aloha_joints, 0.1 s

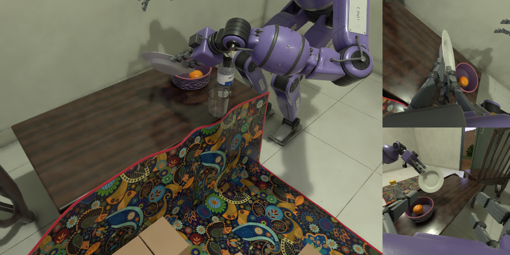R joints 9 29 59 112 114 -76 128, 435 -430 270, 75 61 -26, 56 -79 -25, 128. L joints 72 49 -27 107 82 -62 10, 623 -46 226, 12 -78 -61, -66 -52 54, 1. Torso joints 156. Camera 1206 635 745, -50 -54 -68, -74 67 0
[1.256, 0.855, -0.476, 1.874, 1.423, -1.076, 0.171, 0.01, 0.157, 0.512, 1.022, 1.963, 1.994, -1.332, 2.242, 1.00, 0.156]

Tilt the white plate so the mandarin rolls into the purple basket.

[1.216, 0.790, -0.404, 1.708, 1.545, -0.996, 0.055, 0.00, 0.157, 0.512, 1.022, 1.963, 1.994, -1.332, 2.242, 1.00, 0.156]
